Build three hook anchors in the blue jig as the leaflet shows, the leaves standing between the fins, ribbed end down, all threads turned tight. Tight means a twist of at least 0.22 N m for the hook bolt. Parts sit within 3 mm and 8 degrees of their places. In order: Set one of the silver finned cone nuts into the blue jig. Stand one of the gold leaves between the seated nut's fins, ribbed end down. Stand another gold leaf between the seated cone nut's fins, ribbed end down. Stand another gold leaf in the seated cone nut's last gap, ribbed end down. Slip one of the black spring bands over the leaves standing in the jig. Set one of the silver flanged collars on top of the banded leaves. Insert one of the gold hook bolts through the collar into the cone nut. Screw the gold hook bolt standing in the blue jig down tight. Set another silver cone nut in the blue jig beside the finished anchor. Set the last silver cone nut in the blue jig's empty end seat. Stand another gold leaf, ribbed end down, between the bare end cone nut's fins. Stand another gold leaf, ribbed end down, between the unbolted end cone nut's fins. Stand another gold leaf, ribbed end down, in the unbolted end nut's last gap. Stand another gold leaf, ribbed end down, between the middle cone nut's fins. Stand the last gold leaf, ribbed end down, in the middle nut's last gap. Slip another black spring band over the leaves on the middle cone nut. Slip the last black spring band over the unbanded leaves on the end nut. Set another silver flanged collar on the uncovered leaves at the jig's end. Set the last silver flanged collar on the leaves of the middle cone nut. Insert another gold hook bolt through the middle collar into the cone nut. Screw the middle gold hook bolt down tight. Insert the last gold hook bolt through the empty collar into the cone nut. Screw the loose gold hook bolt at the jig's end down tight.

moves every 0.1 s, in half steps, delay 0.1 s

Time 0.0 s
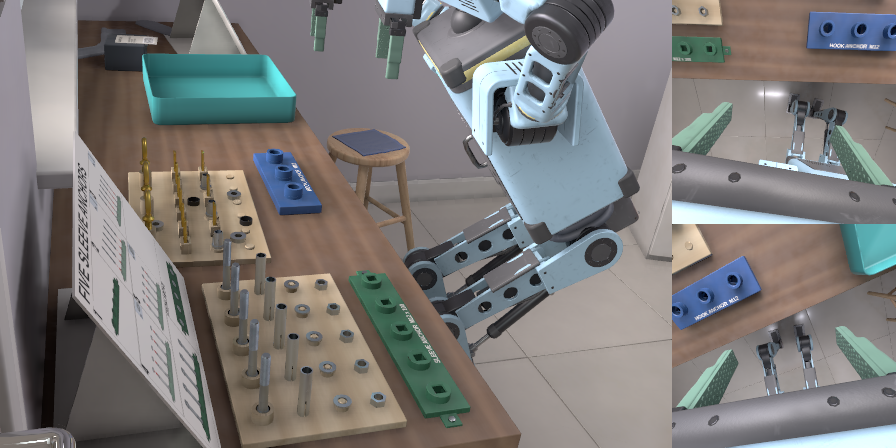C528 R498607659500600500490501600110e515574731 L529594574501600499490501599110e588556528

hold
E491498
E468495
E436489
E402484
E375479
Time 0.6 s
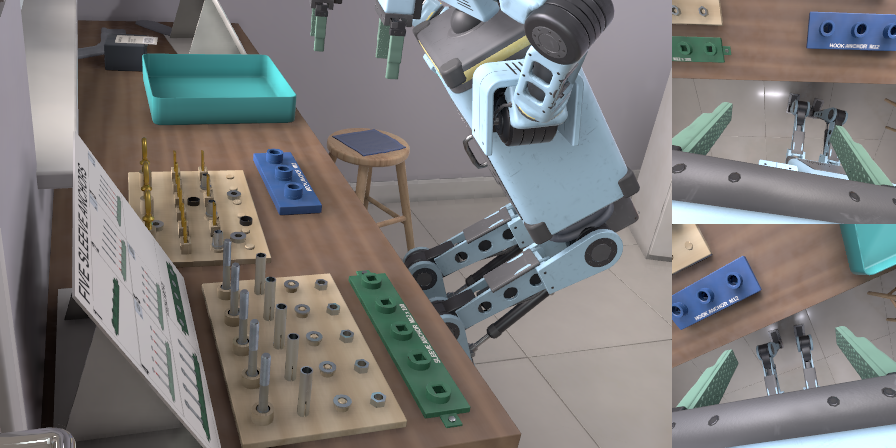C528 R498607659500600500490501600110e515574731 L529594574501600500490501599110e588556528

E359476
E357476
E369477
E392482
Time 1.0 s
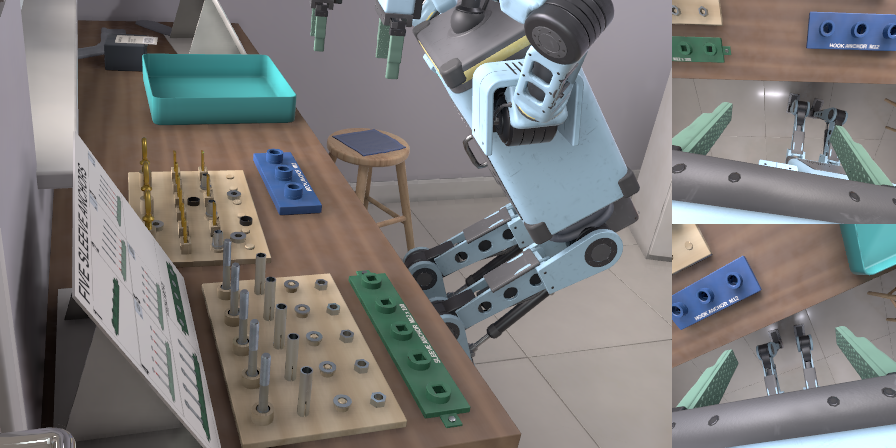C528 R498607659500600500490501600110e515574731 L529594574501600500490501599110e588556528

E426487
hold
hold
hold
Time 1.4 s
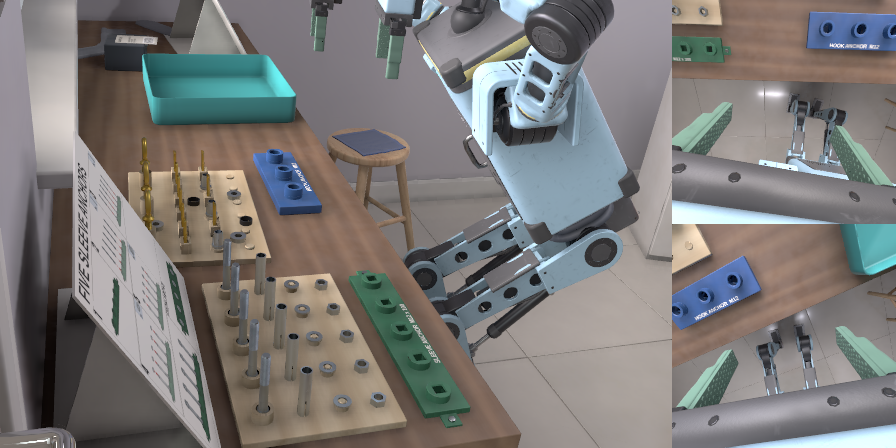C528 R498607659500600500490501600110e515574731 L529594574501600500490501599110e588556528

hold
hold
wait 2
R500496500e493508498 L500496500
R502482499e484516492 L503482500e512476509
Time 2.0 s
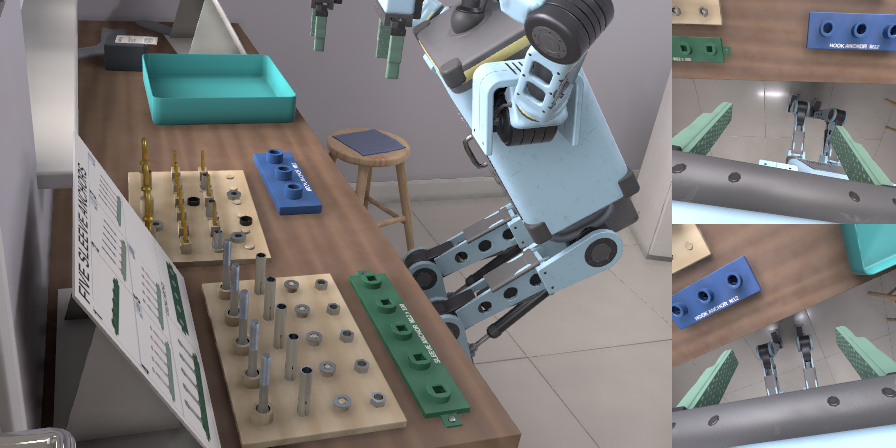C528 R498607659500600500490501600110e515574731 L529594574501600500490501599110e588556528

R502466499e480514487 L503466500e518456514
R503454500e485504484 L501454502e518446517
R503448500e490494483 L500448500e514446515
R500454500501500502500e494488485 L500454500e511450512
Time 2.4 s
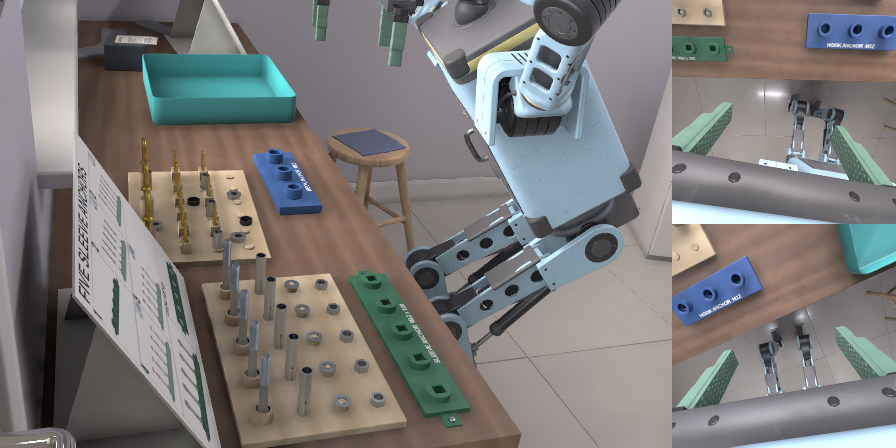C528 R499600659500600499490501600110e512576729 L529587575500600500490500599110e591548531

R499458498e497478490 L500460500e509454508
R499462498500500500500e502470493 L500460500e508456507
R498462501e504464499 L500460500e506456505
R498462501e506460501 L497460500e505454506
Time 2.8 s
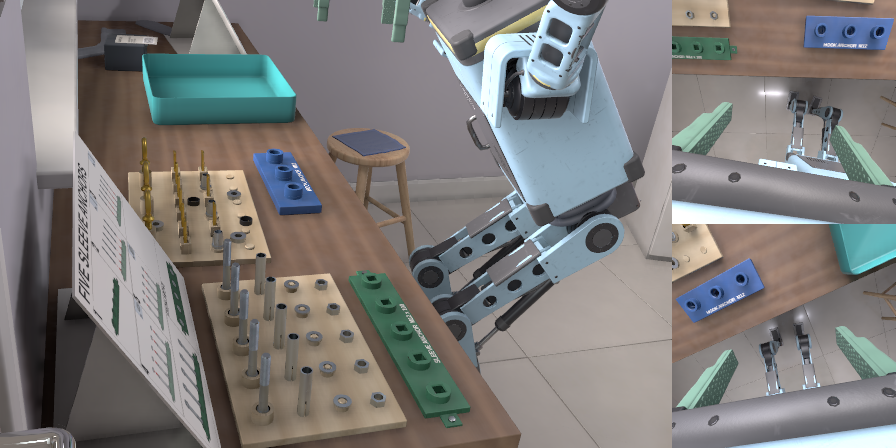C528 R499590659500600500490500600110e511571726 L529577574500600500490500599110e593538533

R498466501e506462501 L497466500e505456506
R499480498e504474502 L497480500e504466502
R499496498 L498496501
hold
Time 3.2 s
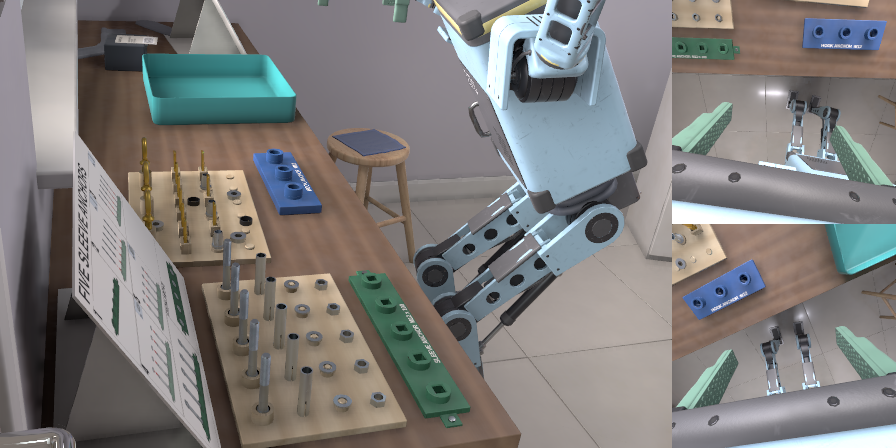C528 R499583659500600499490501600110e512564726 L529570574500600500490501599110e594529534

hold
R501496502500500500500
hold
hold
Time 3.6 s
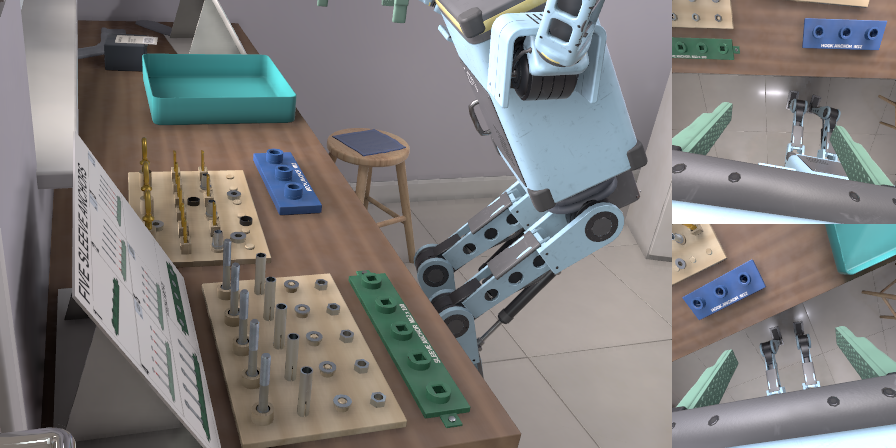C528 R499584659500600500490500600110e512564726 L529571575501600499490501599110e593528534

B501503501
B502506503
B503510505
R499500496 B503513507
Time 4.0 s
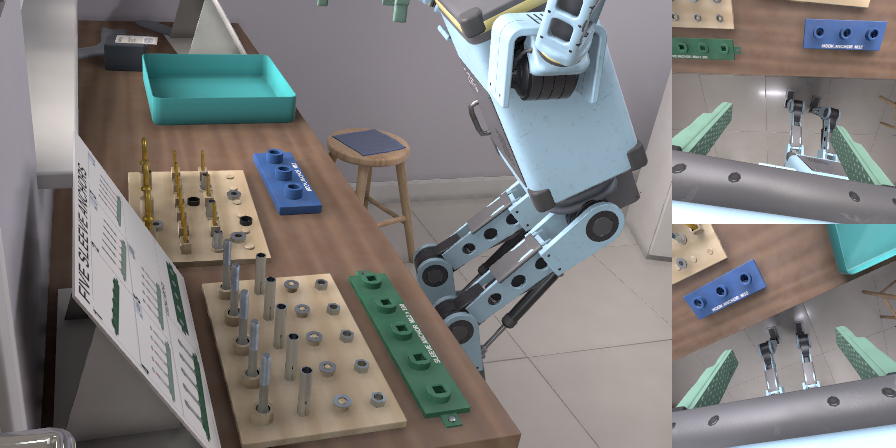C528 R498584658500600499490501600110e512564725 L529570573501600499489501599110e594528533

B504517508
B505520510
B506522511
B507525513
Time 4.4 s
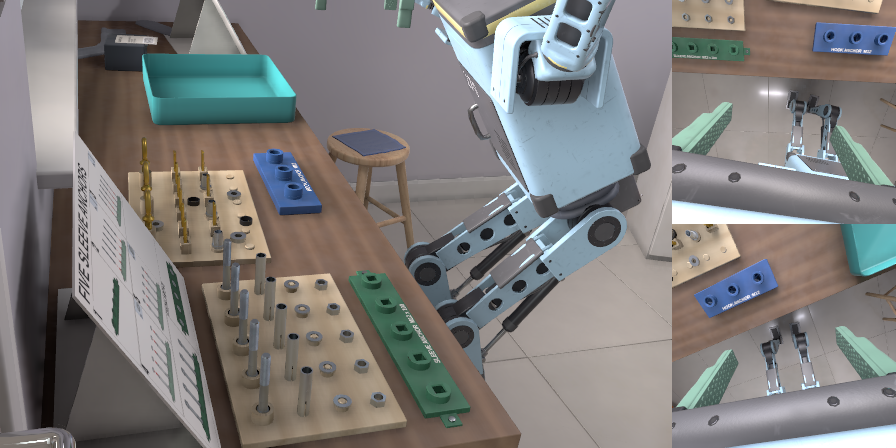C528 R497584648500600499488501599110e509564715 L530570564501600499487501599110e596528525

B508528514
B508531515
B508532516
L501500497 B509534517
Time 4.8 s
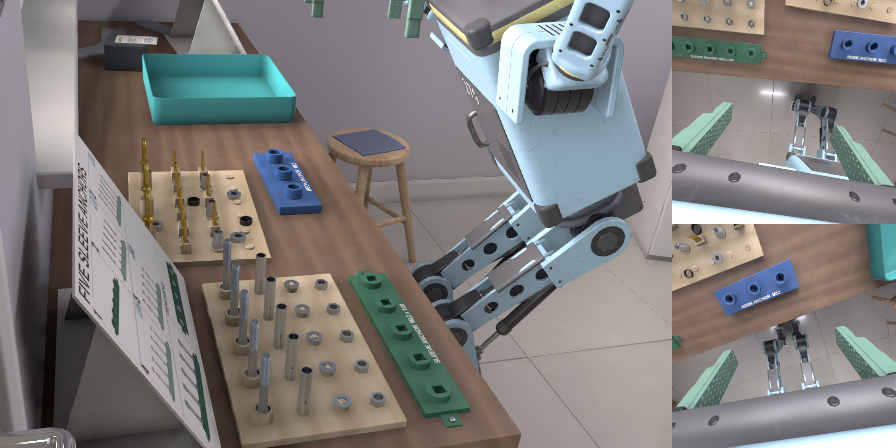C528 R495584631500600499484501599110e504564699 L531570549501600499483501599110e599528513

B510536518
B510538518
B510538519
B510539519
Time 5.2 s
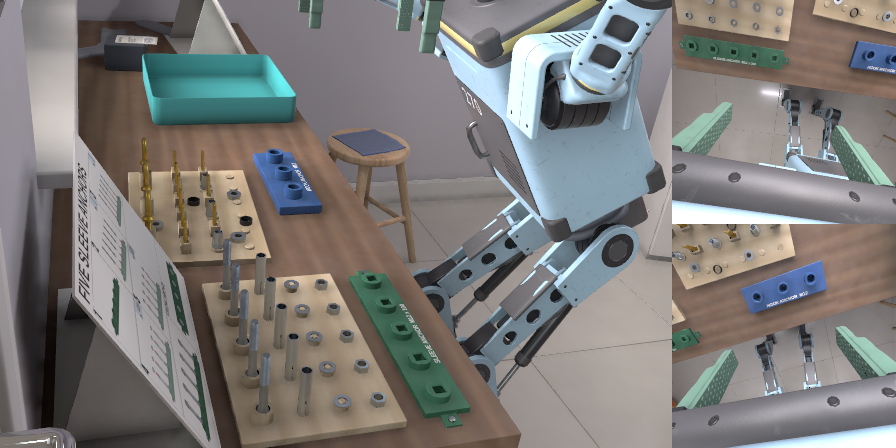C528 R494584609500600500478500598110e500564677 L534570529501600499478501598110e604528496

B510539520
B510540520
R500500500 B510540519
B510539519
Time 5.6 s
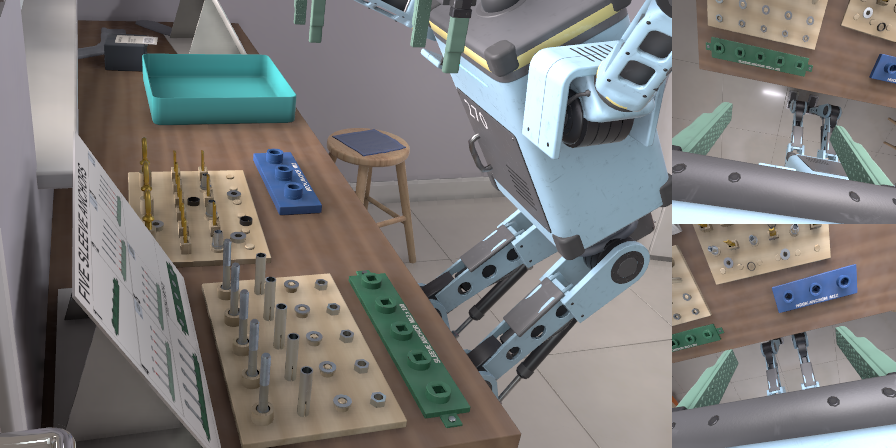C528 R494584584500600500473500596110e496564653 L539570507501600500472501596110e610528479

B510538519
B510537519
B510536518
B509534517
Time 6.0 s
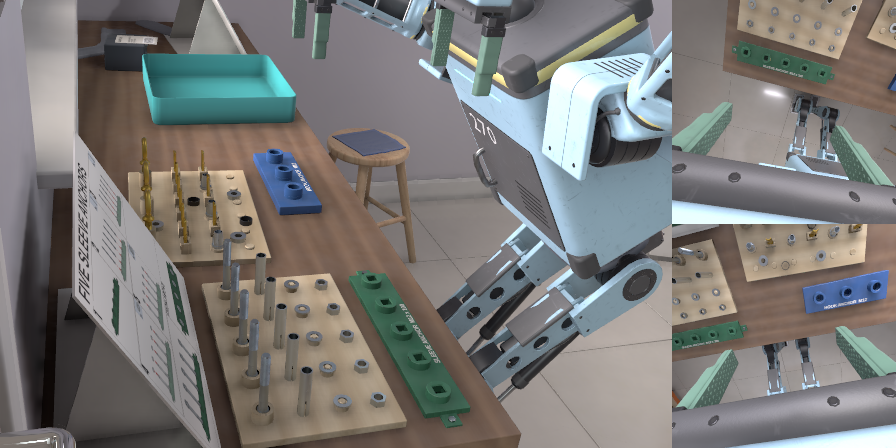C528 R496584561500600500467500594110e493564630 L545570486501600500467501594110e618528462

B509532516
B508530515
B507528513
B506525512
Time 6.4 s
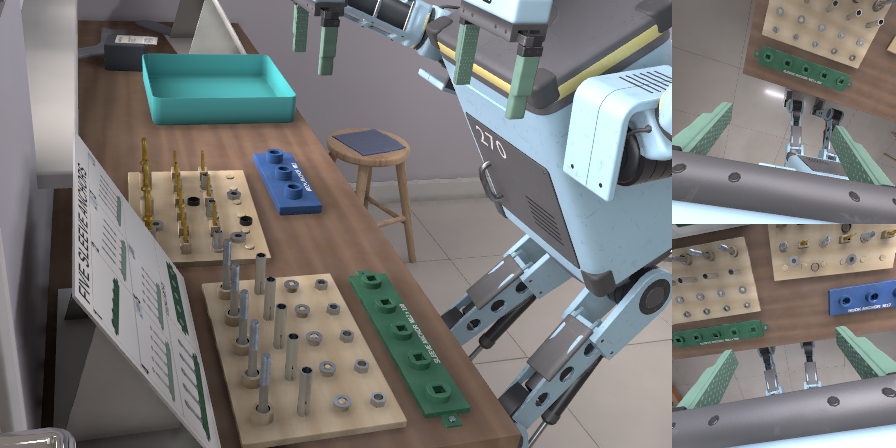C528 R498584541500600500463500593110e492564609 L551570468501600500462501593110e625528448

B506522511
B505519510
B505516508
B504513506
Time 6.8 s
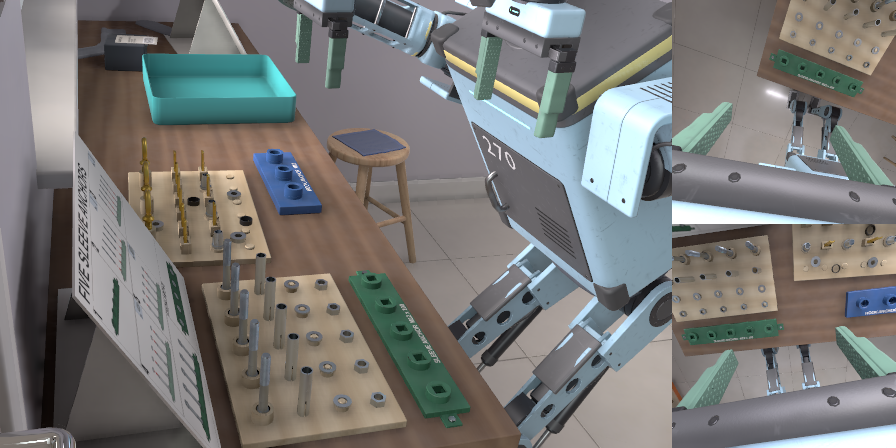C528 R501584527500600500460500591110e492564595 L556570456501600500459500591110e630528438

B503509505
B501506503
hold
hold
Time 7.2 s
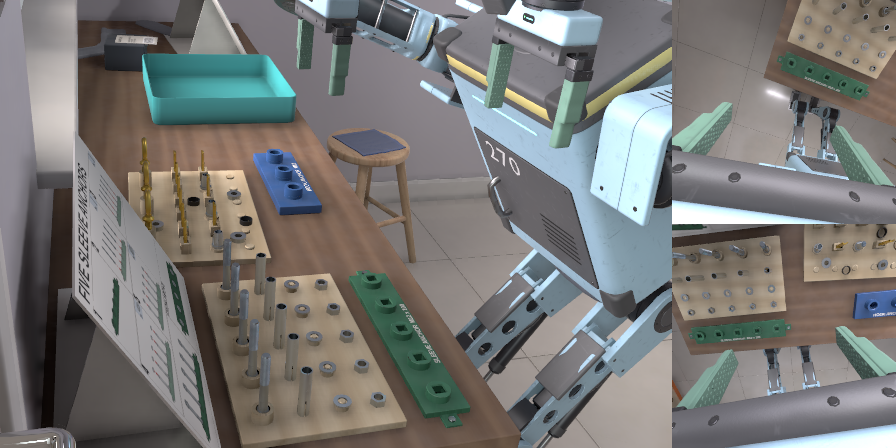C528 R502584520500600500458500591110e492564589 L558570451501600500458500591110e633528434

hold
hold
hold
hold
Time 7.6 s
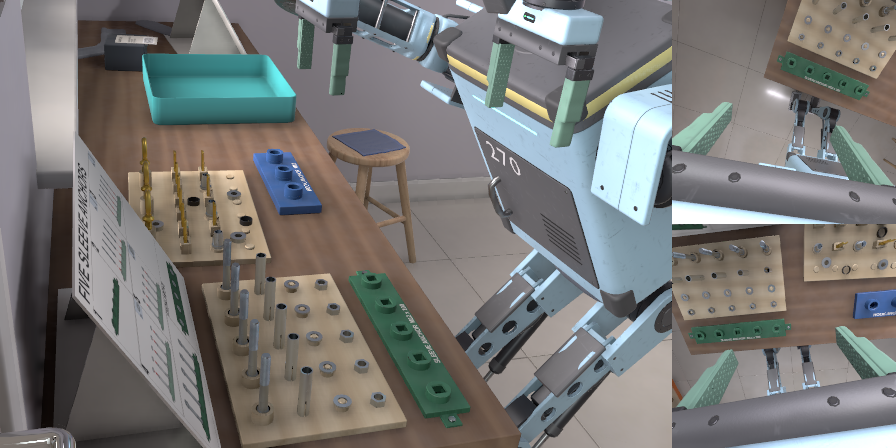C528 R502584521500600500458500591110e492564589 L558570451501600500458501591110e633528434

hold
hold
R484512503500504500460e500496513
R464528507500510500460e498494528
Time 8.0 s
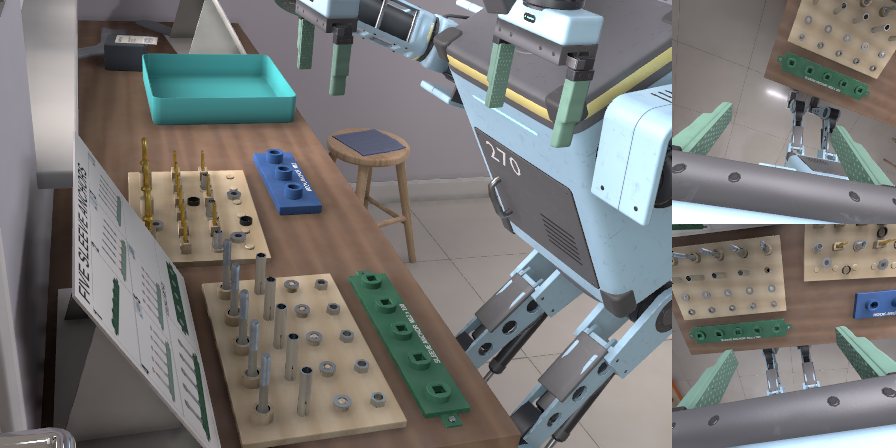C528 R501584521500600500458500591109e492564589 L558570451501600500458501591110e633528434

R434550517500520500460e500486546
R409570529500530500460e502482558
R390582544500536500460e496502560
R387586553500538500473e490526556
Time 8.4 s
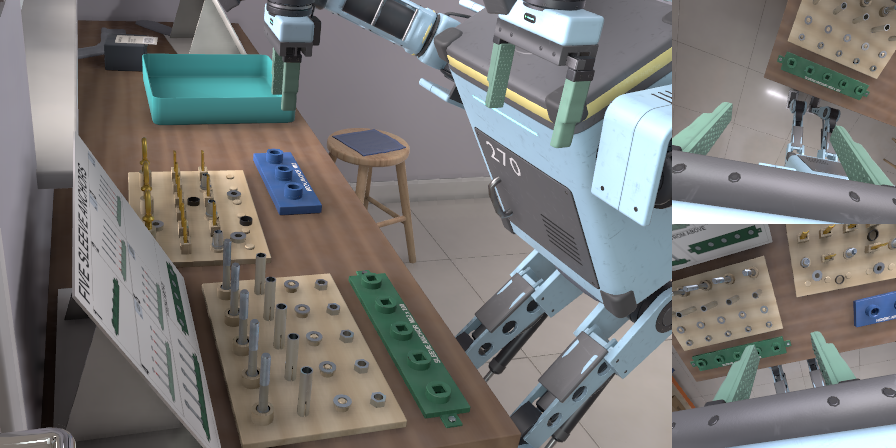C528 R486596525500600500475500597052e492561598 L558570451501600500458501591110e633528434

R403590556500534500500
R424590552501528502500
R454588534501518502500
R478588517501510502500
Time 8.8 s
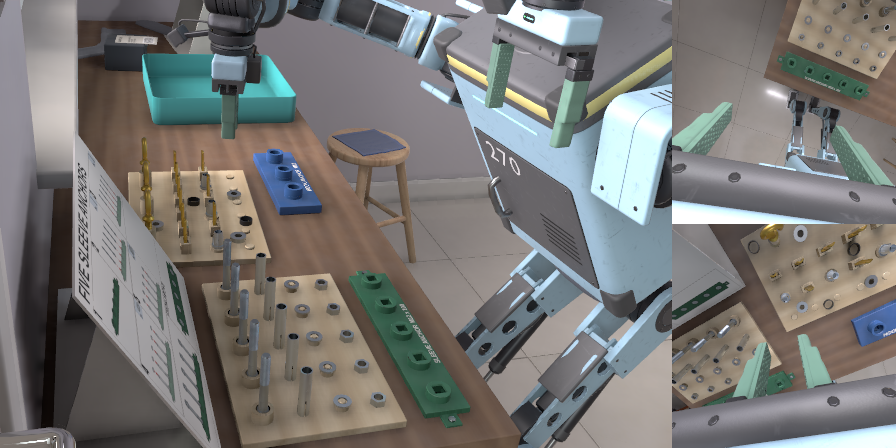C528 R466615536500600500498500600032e490569608 L558570451501600500458501591110e633528434

R492590507
R498588501
R500584500
R502578499
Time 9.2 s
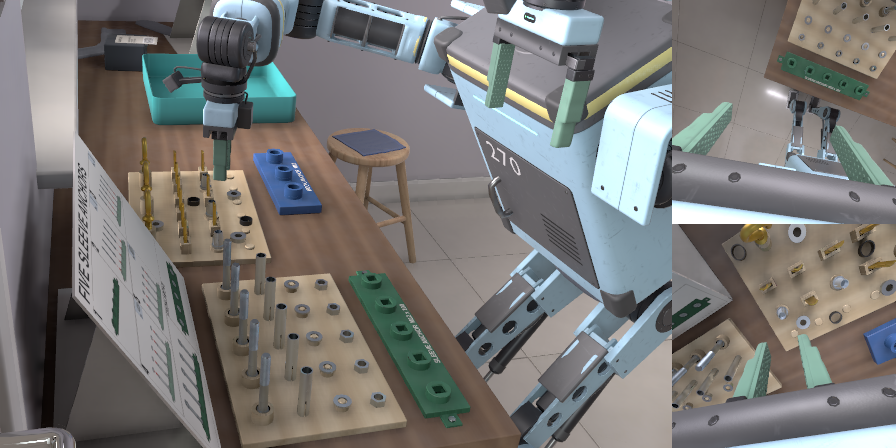C528 R465634537500600500501500600032e488579611 L558570451501600500458501591110e633528434

R502558499
R500536500
R500516500
hold
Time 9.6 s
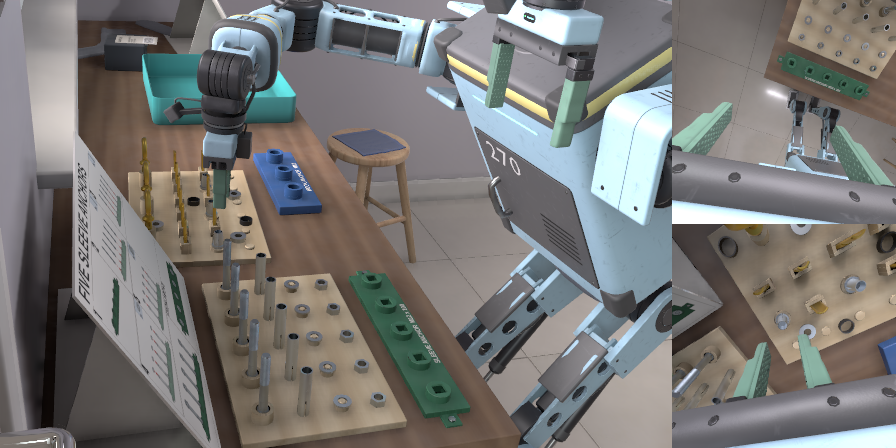C528 R465645537500600500501500600032e487585611 L558570451501600500458501591110e633528434

hold
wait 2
R495506497499500498500
R491518497499502496500
R493534498499502496500
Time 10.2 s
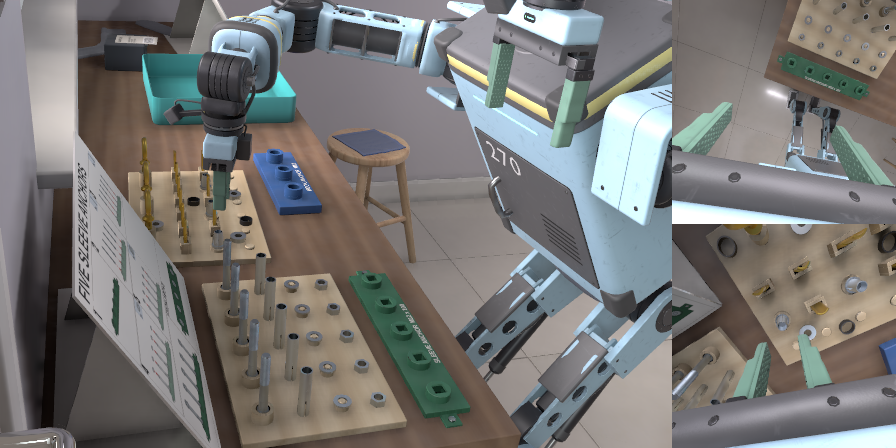C528 R464646537500600500501500600032e487586611 L558570451501600500458501591110e633528434

R496546499
R500552500
R500548500
R500536500
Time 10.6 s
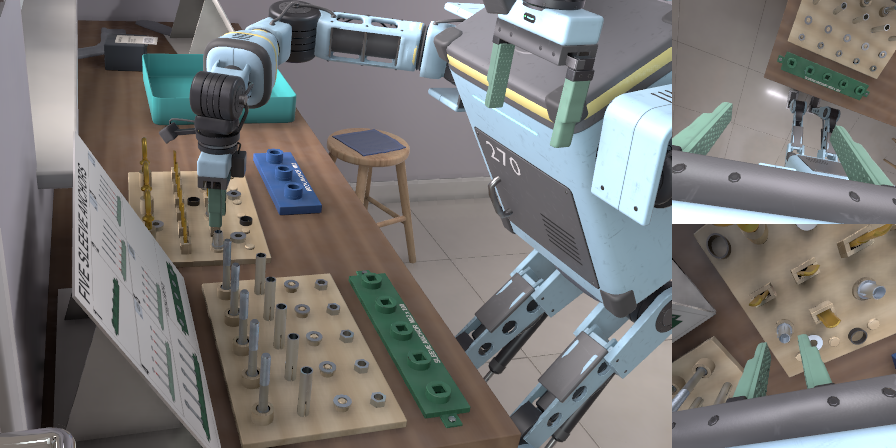C528 R463655537502600500502500600032e487590610 L558570451501600500458501591110e633528434

R500524500
R500512500
R500506500500500500468
hold
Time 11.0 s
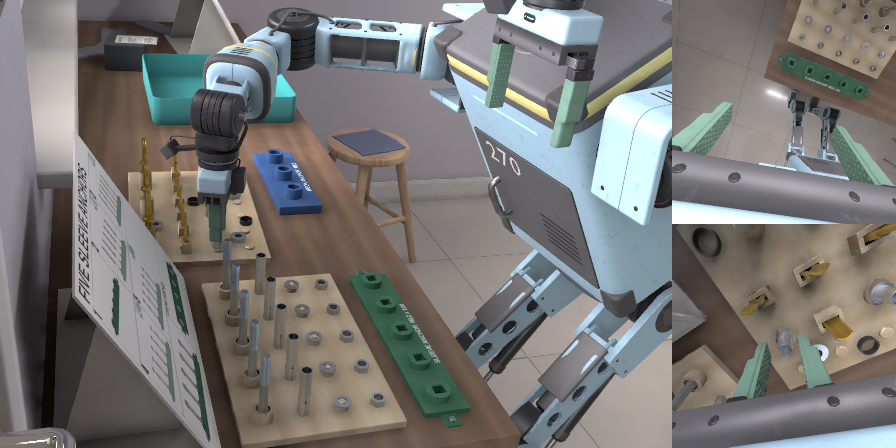C528 R463660537502600500502500600032e487593609 L558570451501600500458501591110e633528434

hold
hold
R500498500
R500486500
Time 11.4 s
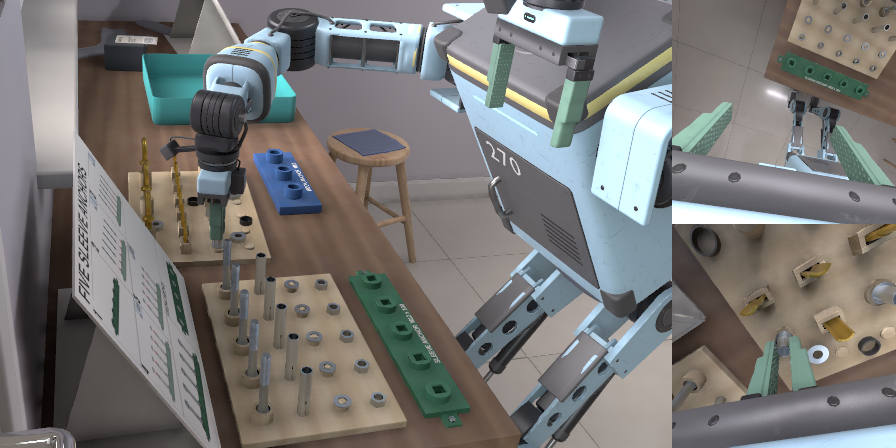C528 R463661537502600500502500600014e487593609 L558570451501600500458501591110e633528434

R501472502
R501454504
R505444509
R516456531
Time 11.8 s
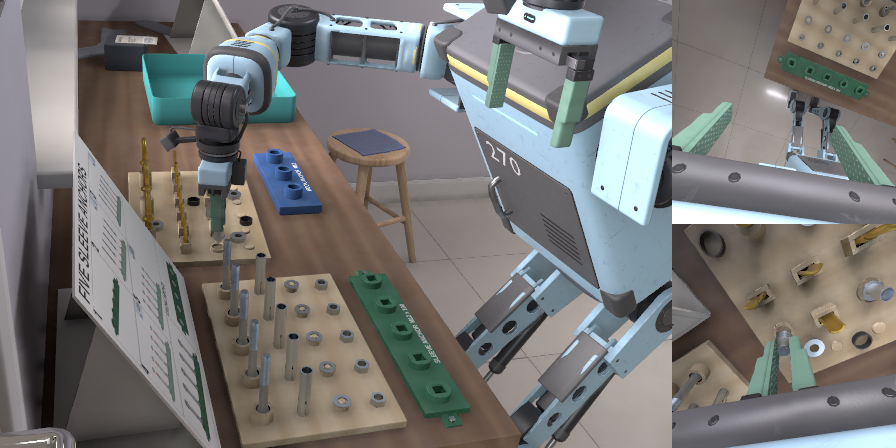C528 R463655537502600499502501600014e487591610 L558570451501600500458501591110e633528434

R530478553500498500500
R545494582
R556498602500496500500e531494610
R561500613500496500500e542496619
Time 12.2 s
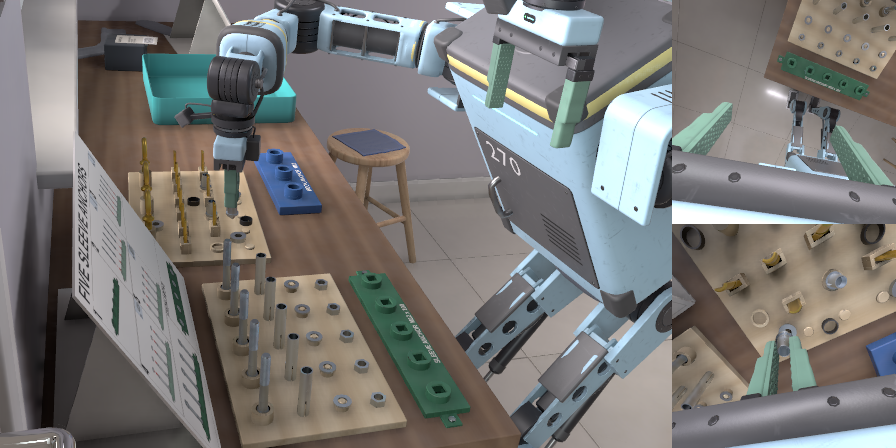C528 R469649548501600499501501600014e489588623 L558570451501600500458501591110e633528434

R562500615500496500500e552500616 Le500500500
R564500614e564504614
R561498611502496499500
R555504600
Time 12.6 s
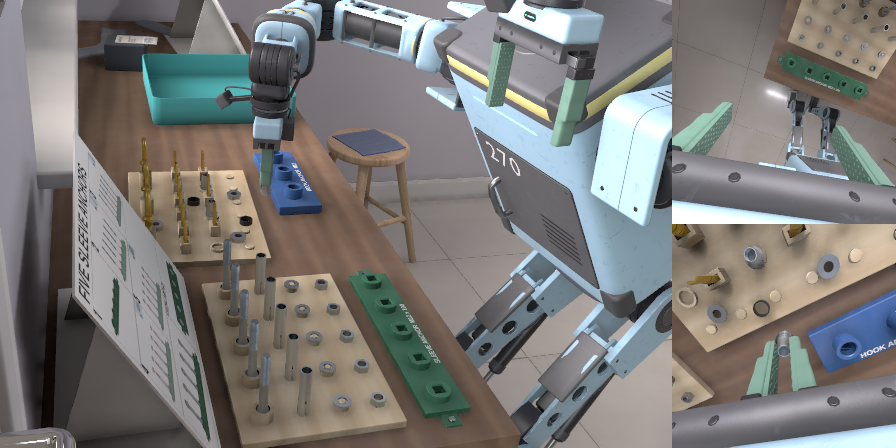C528 R482649572500600499498501600014e500588648 L558570451500600500458501591110e633528434

R545502580
R529508552500498500500
R515512527
R506510511
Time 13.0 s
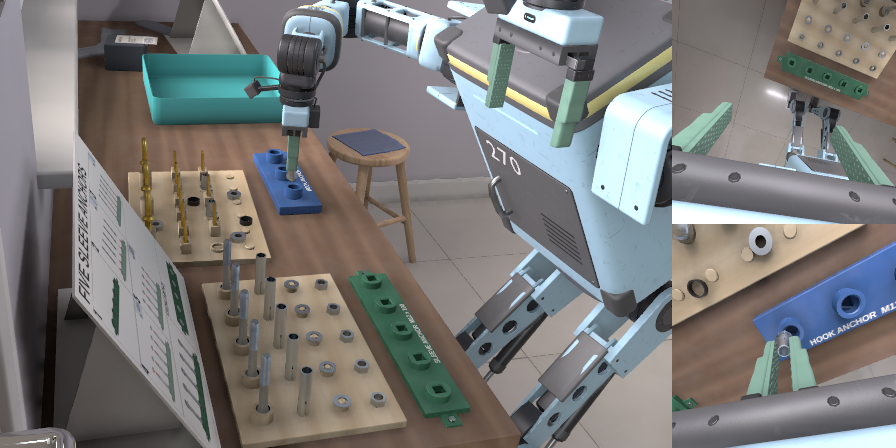C528 R492650589500600499496501600014e514590664 L558570451501600500458501591110e633528434

hold
hold
hold
R500502500
R500506500
